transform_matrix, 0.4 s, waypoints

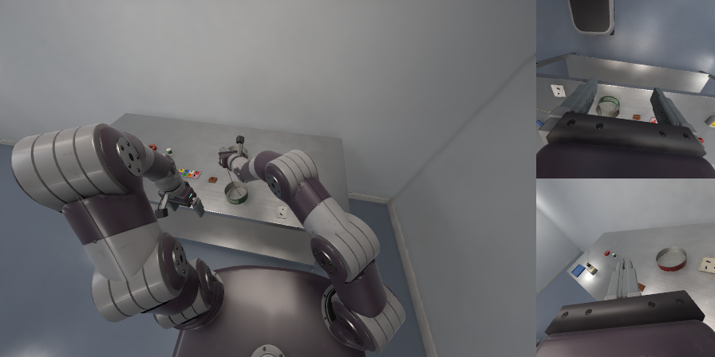R 587 252 352, 74 62 -26, 55 -78 -28, 2. L 319 326 299, -1 1 -100, 15 99 1, 94. Camera 19 10 874, 63 5 -77, 8 -100 0
right matrix: 0.383 0.551 0.742 0.587 -0.065 -0.785 0.616 0.252 0.921 -0.284 -0.265 0.352; gripper: 0.002
left matrix: -0.988 0.154 -0.006 0.319 0.154 0.988 0.006 0.326 0.006 0.005 -1.000 0.299; gripper: 0.094

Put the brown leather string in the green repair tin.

right matrix: 0.401 0.484 0.778 0.604 -0.076 -0.829 0.555 0.205 0.913 -0.282 -0.295 0.271; gripper: 0.000
left matrix: -0.988 0.154 -0.006 0.319 0.154 0.988 0.006 0.325 0.007 0.005 -1.000 0.299
